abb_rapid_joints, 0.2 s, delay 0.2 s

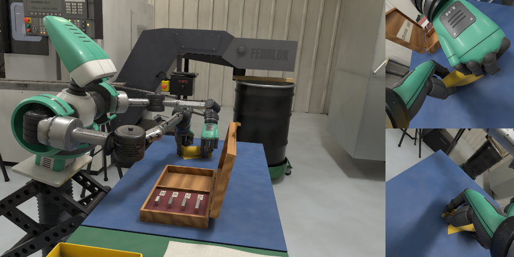R joints 98 6 -82 83 93 -60 -18, 462 192 866, 0 0 -100, -2 100 0, 2, tips 15 33 126, 24 50 125, 6 51 126, -10 40 66, -22 39 60. L joints 95 51 -76 80 115 -78 -63, 573 193 867, 0 0 -100, -1 100 0, 8, tips 15 -32 125, 24 -56 126, 6 -54 126, -10 -40 66, -22 -39 60. Torso joints 153. Base. Camera 675 -1104 1344, -12 96 -27, 99 14 5
T_ROB_R: MoveAbsJ [97.7,5.8,-82.5,82.6,93.2,-60.4,-17.7], vmax, fine, tool0;
T_ROB_R: g_MoveTo 1.8;
T_ROB_R: Set_thumb [14.9,33.2,125.5];
T_ROB_R: Set_index [24.3,49.5,125.5];
T_ROB_R: Set_middle [6.5,50.6,126.3];
T_ROB_R: Set_ring [-9.9,40.2,65.8];
T_ROB_R: Set_little [-21.6,39.1,59.7];
T_ROB_L: MoveAbsJ [94.9,50.6,-76.1,80.4,115.3,-77.6,-62.7], vmax, fine, tool0;
T_ROB_L: g_MoveTo 7.9;
T_ROB_L: Set_thumb [14.9,-32.2,125.3];
T_ROB_L: Set_index [23.9,-56.3,126.0];
T_ROB_L: Set_middle [6.2,-54.0,126.2];
T_ROB_L: Set_ring [-10.2,-40.2,66.2];
T_ROB_L: Set_little [-21.7,-39.2,59.7];
Set_torso [153.4];
Set_base [0.0,0.0,0.0];

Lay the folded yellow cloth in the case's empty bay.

T_ROB_R: MoveAbsJ [102.0,5.5,-80.6,82.0,96.6,-63.0,-17.0], vmax, fine, tool0;
T_ROB_R: g_MoveTo 0.0;
T_ROB_R: Set_thumb [15.4,47.2,122.0];
T_ROB_R: Set_index [22.6,43.6,123.7];
T_ROB_R: Set_middle [5.8,43.4,123.4];
T_ROB_R: Set_ring [-9.9,40.2,64.9];
T_ROB_R: Set_little [-21.2,39.1,59.2];
T_ROB_L: MoveAbsJ [100.2,50.3,-77.0,79.6,117.7,-80.7,-60.9], vmax, fine, tool0;
T_ROB_L: g_MoveTo 0.3;
T_ROB_L: Set_thumb [15.3,-42.4,122.8];
T_ROB_L: Set_index [23.4,-47.7,124.4];
T_ROB_L: Set_middle [6.1,-47.1,124.1];
T_ROB_L: Set_ring [-10.2,-40.2,66.3];
T_ROB_L: Set_little [-21.1,-39.4,59.0];
Set_base [0.0,0.2,0.0];
